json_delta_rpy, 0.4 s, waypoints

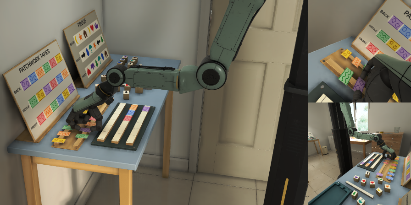R 625 147 807, 1 0 -100, 94 35 1, 21, tips 22 28 129, 23 83 130, 8 53 88, -13 48 79. Base. Camera -183 1212 1565, 40 -81 -43, -89 -45 3

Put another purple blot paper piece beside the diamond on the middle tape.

{"arm": {"position": {"x": 0.1, "y": 0.0, "z": 2.8}, "grip": 0.16, "thumb": {"thumb_x": 0.1, "thumb_y": 1.5, "thumb_z": 0.0}, "index": {"index_x": -0.1, "index_y": -2.0, "index_z": 0.0}, "middle": {"middle_x": 0.0, "middle_y": 0.0, "middle_z": -4.0}, "ring": {"ring_x": 0.0, "ring_y": 1.0, "ring_z": -4.3}}}
